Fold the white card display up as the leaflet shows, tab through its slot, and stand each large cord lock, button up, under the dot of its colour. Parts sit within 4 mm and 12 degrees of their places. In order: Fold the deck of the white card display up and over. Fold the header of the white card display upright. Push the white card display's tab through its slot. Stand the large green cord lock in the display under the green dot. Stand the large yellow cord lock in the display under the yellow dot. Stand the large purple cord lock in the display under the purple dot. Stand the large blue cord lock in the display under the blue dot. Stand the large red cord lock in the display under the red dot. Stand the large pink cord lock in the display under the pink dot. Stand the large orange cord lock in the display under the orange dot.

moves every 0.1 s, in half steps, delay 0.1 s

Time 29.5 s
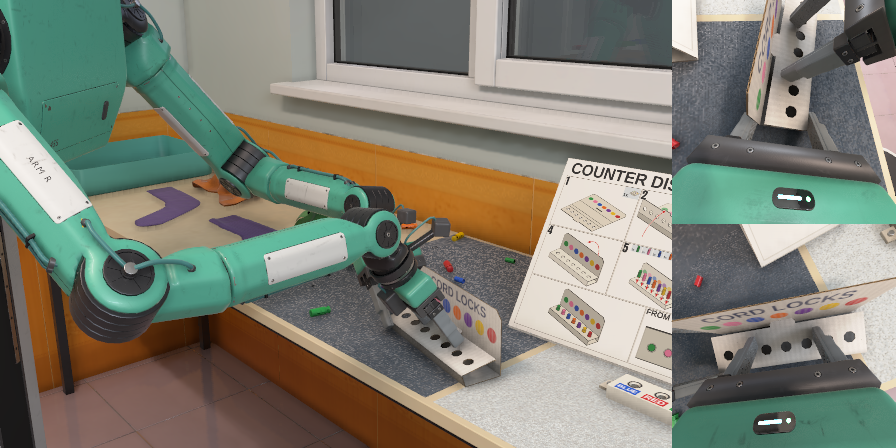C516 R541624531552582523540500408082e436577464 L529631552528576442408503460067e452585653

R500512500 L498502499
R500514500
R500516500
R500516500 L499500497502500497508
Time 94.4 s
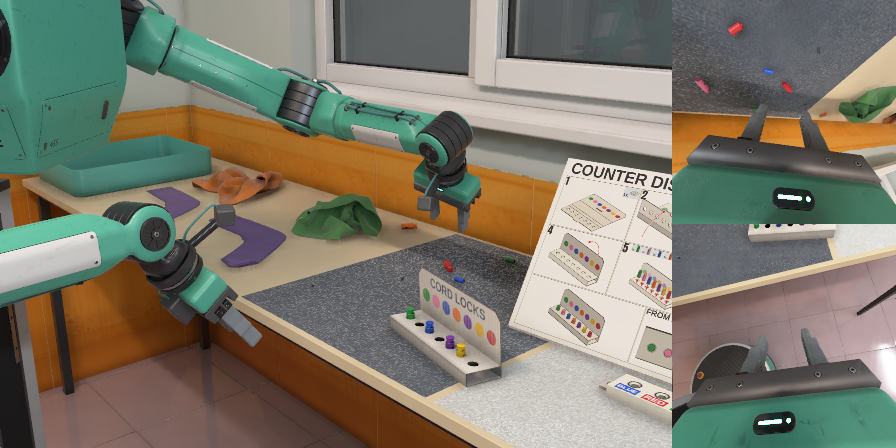C516 R468606495550579536559500419049e372559412 L552603600511583555419475553049e485552640

L509542533497438473500
L508546527498442474500
L506548526499448477500
L502552521500464486500
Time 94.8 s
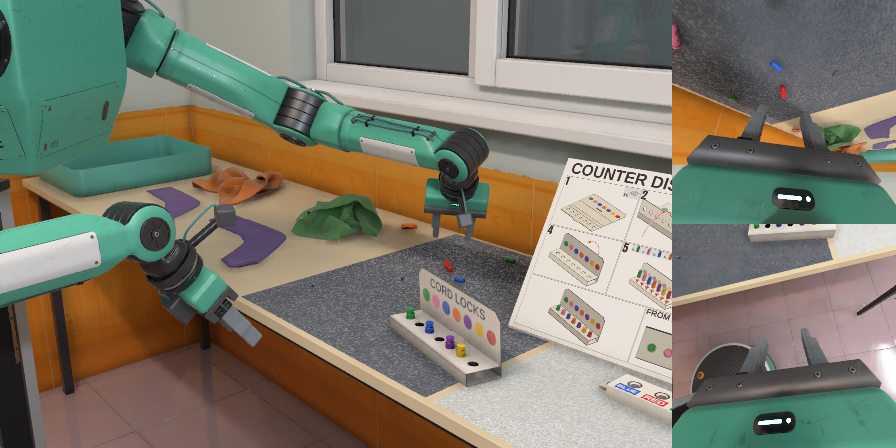C516 R468606495550579536559500419049e373559412 L554612607500583556401493511049e484556636

L502554518500482493500
L500550514499494497500
L496544512
L497526508
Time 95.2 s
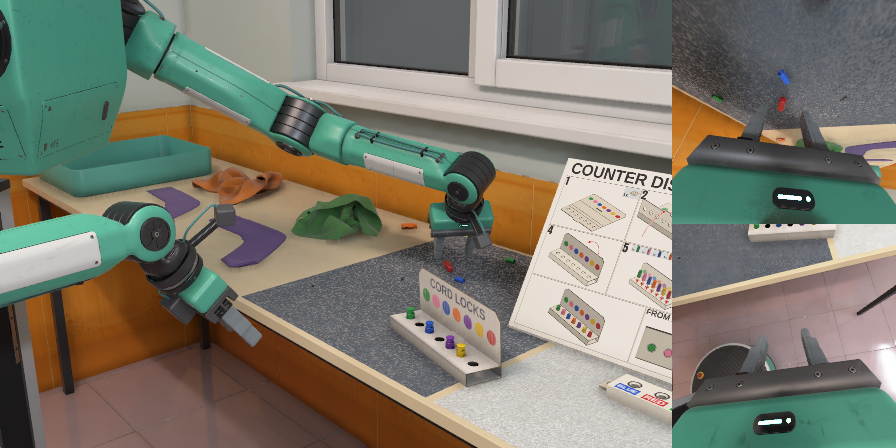C516 R468606495550579536559500419049e373559412 L555623611496583556400500493049e482560632

L499508504
hold
hold
hold
L498500503500500500496
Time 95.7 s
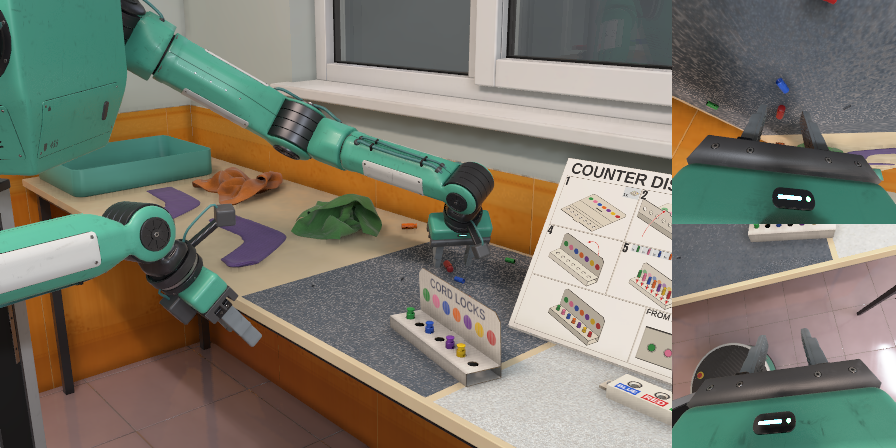C516 R468606495550579536559500419049e373559412 L555627612496583556400500493049e482561632

L498502506
L499506509501500498493
L500506510
L500506510
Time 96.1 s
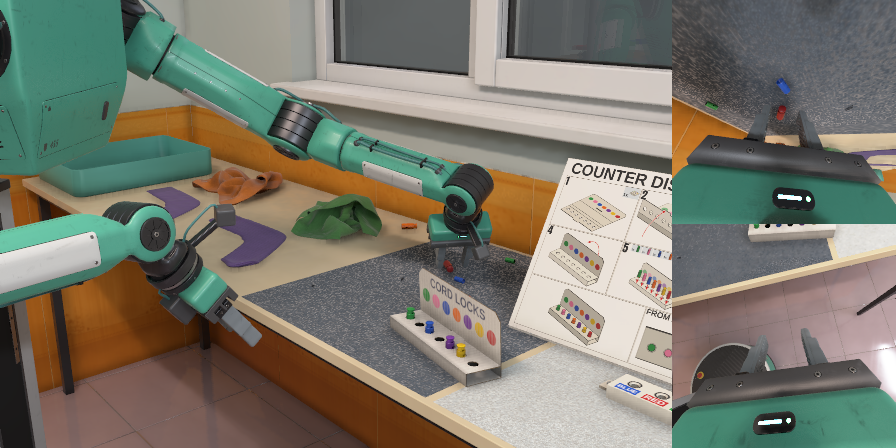C516 R468606495550579536559500419049e373559412 L555628613497583556400500493039e481561632

L500506510500500500495
L500506510
L498506511500500500496
L498506511
